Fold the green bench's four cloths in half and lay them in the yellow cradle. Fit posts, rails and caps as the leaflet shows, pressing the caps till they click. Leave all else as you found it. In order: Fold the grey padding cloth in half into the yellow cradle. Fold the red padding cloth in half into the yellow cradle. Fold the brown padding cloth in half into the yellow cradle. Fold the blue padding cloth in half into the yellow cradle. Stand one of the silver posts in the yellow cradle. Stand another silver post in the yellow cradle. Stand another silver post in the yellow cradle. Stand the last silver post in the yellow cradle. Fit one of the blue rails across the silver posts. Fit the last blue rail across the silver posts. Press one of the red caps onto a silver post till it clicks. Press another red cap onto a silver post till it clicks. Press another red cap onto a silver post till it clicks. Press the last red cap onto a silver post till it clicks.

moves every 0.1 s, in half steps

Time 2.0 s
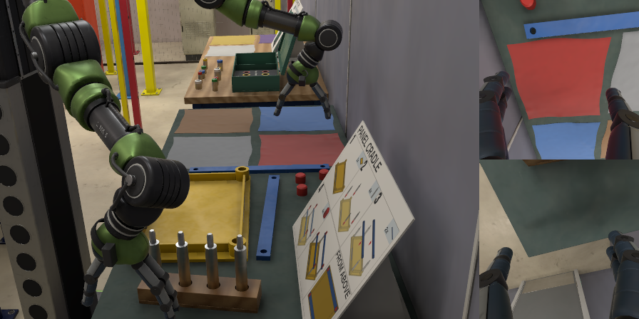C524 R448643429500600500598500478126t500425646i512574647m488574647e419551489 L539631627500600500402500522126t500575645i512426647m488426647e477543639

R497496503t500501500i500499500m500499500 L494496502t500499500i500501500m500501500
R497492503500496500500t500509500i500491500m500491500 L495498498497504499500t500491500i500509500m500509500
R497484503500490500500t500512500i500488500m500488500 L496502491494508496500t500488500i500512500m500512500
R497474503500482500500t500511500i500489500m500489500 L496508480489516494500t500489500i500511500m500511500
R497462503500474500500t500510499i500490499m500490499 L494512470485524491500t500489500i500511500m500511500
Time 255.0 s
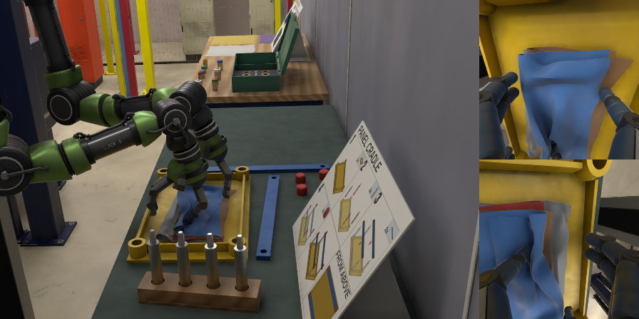C524 R454655525462593500407462499069t500456645i512543647m488543647e379607493 L468657561477597503597523489111t500565645i512437647m488436647e384607593

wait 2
Rt500501500i500499500m500499500
R500496500499500498500t500506500i500496500m500496500
R502494499t500503500i500497500m500497500
R503492501498500496500t500505500i500496500m500496500
R503492501500500494500t500513498i500489499m500489499
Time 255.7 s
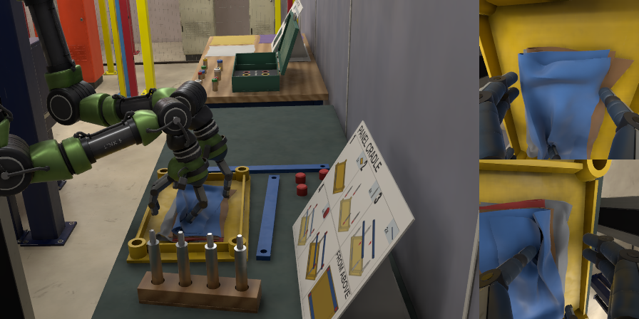C524 R455654525463593500407463499062t500460645i512540647m488540647e379607493 L468657561477597503597523489111t500565645i512437647m488436647e384607593

R504492500499500492500t500505500i500495500m500495500
R504494498500500489500t500501500i500499500m500499500
R505496496498500486500t500505500i500496500m500496500
R504500494499502483500t500502500i500497500m500497500
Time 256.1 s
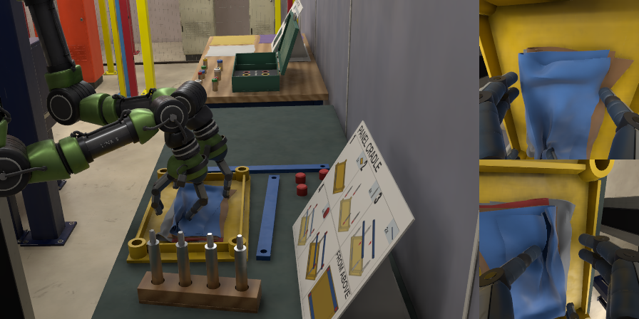C524 R456653525468595500405468499050t500467645i512534646m488534646e377607492 L468657561477597503597523489111t500565645i512437647m488436647e384607593

R505500491500502478500t500505500i500496500m500496500
R502500490501504476500t500512497i500490498m500490498
R504500490501502476500t500504500i500495500m500495500
R503502492501502476500t500500501i500499500m500499500
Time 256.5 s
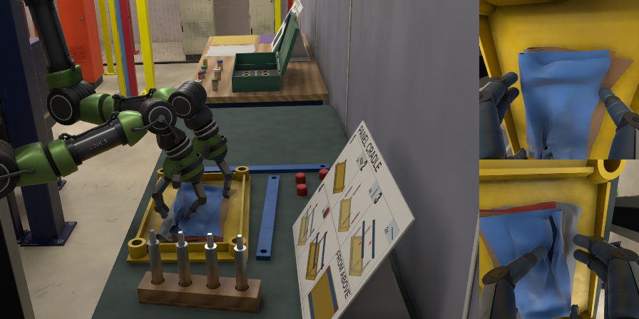C524 R457653523481598500402481501032t500476644i512526646m488526645e371608490 L468657561477597503597523489111t500565645i512437647m488436647e384607593

R503502492501502476500t500504500i500496500m500497500
R503502492499502477500t500501501i500498501m500498501
R501502493500502478500t500504499i500497500m500497500
R502502495499502483500t500511497i500491498m500491498
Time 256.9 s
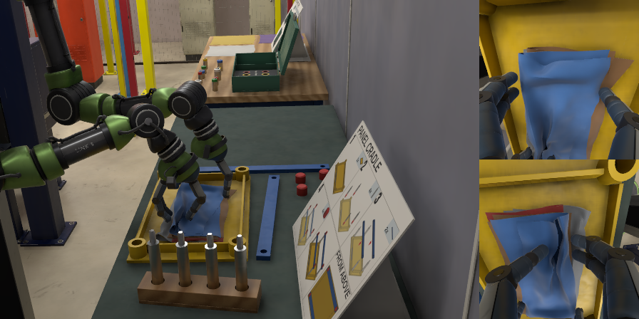C524 R458654522494600500400494502030t500477645i512524646m488524646e365608488 L468657561477597503597523489111t500565645i512437647m488436647e384607593

R500502496501502487500t500501500i500499500m500499500
Rt500507498i500493498m500493498
Rt500495502i500501501m500501501
R498500501499500498500t500496502i500501501m500501501
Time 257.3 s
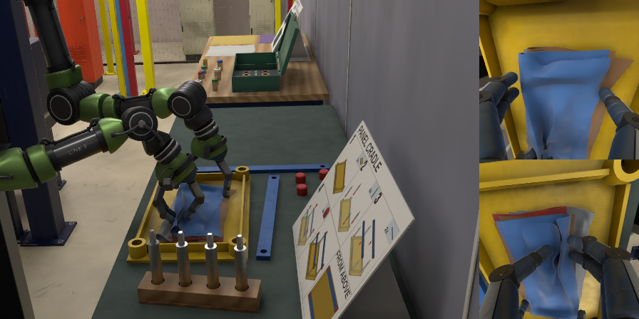C524 R459654521500600500400500503018t500483643i512519645m488519645e363608486 L468657561477597503597523489111t500565645i512437647m488436647e384607593

hold
hold
hold
hold
R499496498
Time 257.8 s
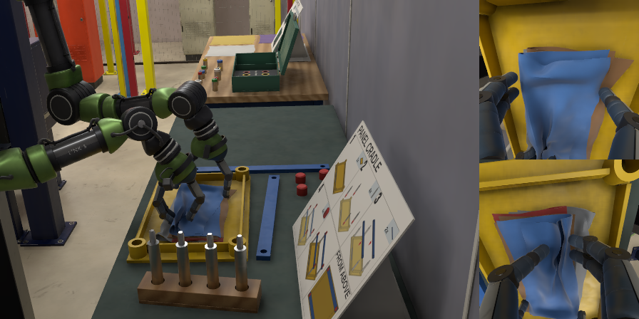C524 R459654521500600500400500503025t500478646i512521646m488521646e363608486 L468657561477597503597523489111t500565645i512437647m488436647e384607593

R498492496t500501500
R498490494i500499500m500499500
R496490491t500502500i500497500m500497500
R493492490t500505498i500497499m500497499
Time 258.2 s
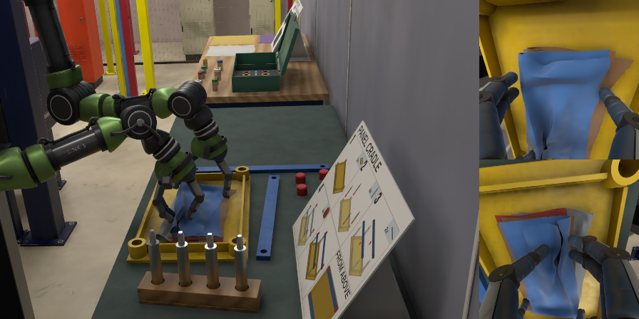C524 R459653520500600500400500503022t500480645i512519646m488519646e362608486 L468657561477597503597523489111t500565645i512437647m488436647e384607593

R493494490t500503500i500498500m500498500
R492496492t500504500i500496500m500496500
R494498496t500502501m500497501
Rt500502500i500499500m500499500
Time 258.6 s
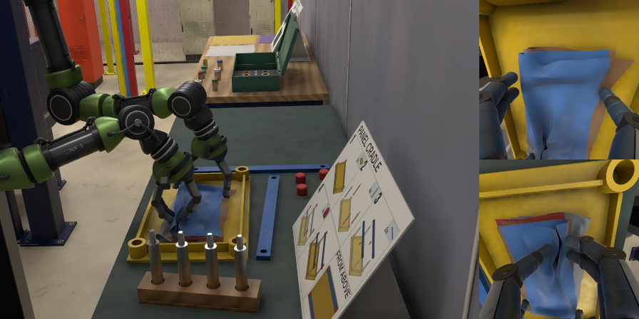C524 R458653519500600500400500503015t500484645i512516646m488516647e361608486 L468657561477597503597523489111t500565645i512437647m488436647e384607593

Rt500510496i500493498m500493498
Rt500503499i500499499m500498499
Rt500508497i500493498m500493498
R497500499t500497502i500502501m500502501
Rt500506498i500495499m500495499
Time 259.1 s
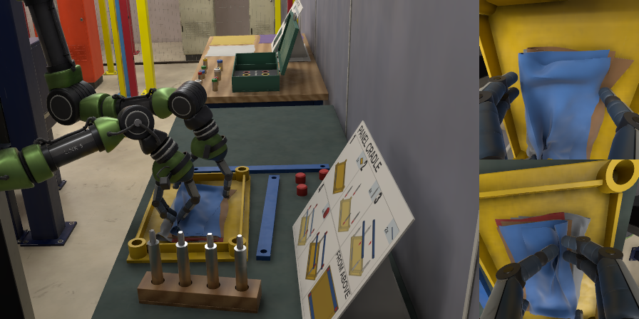C524 R458653519500600500400500503003t500491643i512511645m488511645e361608486 L468657561477597503597523489111t500565645i512437647m488436647e384607593

Rt500497503i500501502m500500502
Rt500503499i500497499m500497499
Rt500511495i500491497m500491497
Rt500521488i500483492m500483492
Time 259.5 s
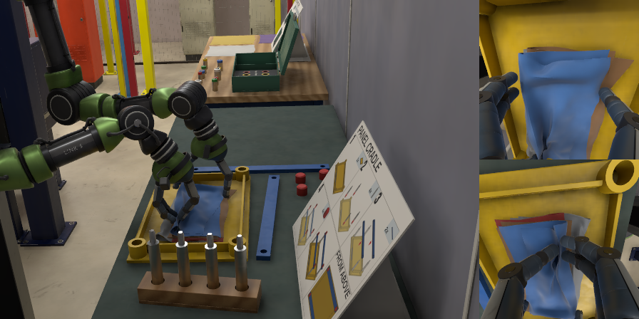C524 R457653519500600500400500503000t500494643i512509645m488508645e361608486 L468657561477597503597523489111t500565645i512437647m488436647e384607593

hold
Ri500486494
Rt500516491m500487494
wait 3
R496498502 L498496501t500497501i500501500m500501500
R496498500 L500494500t500491502i500505501m500506501
R494498500501500497500 L500490500t500495500i500504500m500504500
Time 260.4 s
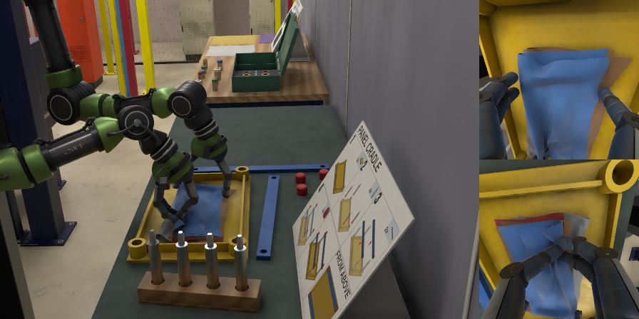C524 R457653519500600500400500503000t500496642i512507644m488506644e361608486 L468656561477597503597523489107t500562646i512438647m488438647e384607593

R494498500500500496500 L502486499t500497499m500504499
R493498499501500493500 L504484498t500498499i500502499m500503499
R491498499501498493500 L503482497499502503500t500496499i500503499m500504499
R491498499501498491500 L505480496t500496500i500503499m500505500
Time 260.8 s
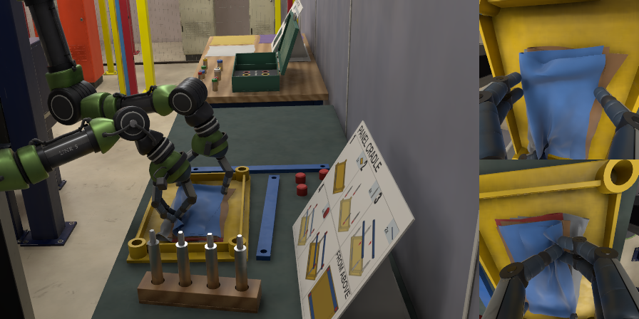C524 R456653519503600500400503503000t500496642i512507644m488506644e359608485 L469654561477597503597523489097t500557645i512442647m488443646e385607592

R491496499499500492500 L505478496t500495500i500505500m500506500
R491498499498500490500 L507476495499500503500i500505500
R488498498500500489500 L505474491497500503500t500495501m500504501
R489500500500500489500 L505472487496500506500t500486500i500510501m500510501
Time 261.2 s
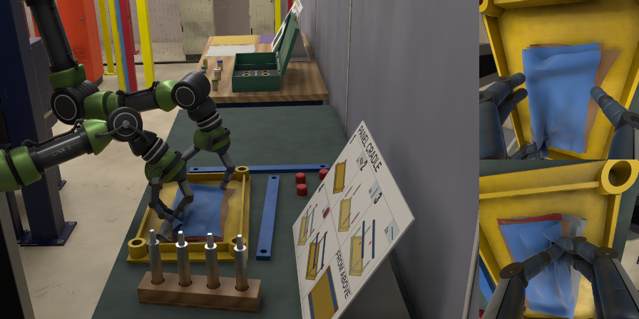C524 R455652519509600500400509502000t500496642i512507644m488506644e355607483 L470651560475597502596525488086t500552646i512448646m488449647e387606592

R487500499501500487500 L505472481497502508500t500495500i500505500m500505500
R488500498501500487500 L505474476497502508500t500498500i500505500m500504500
R488500498501500487500 L504478474495502509500t500495500i500504500m500504500
R488502498500500489500 L503484475495502509500t500486498i500509499m500509499
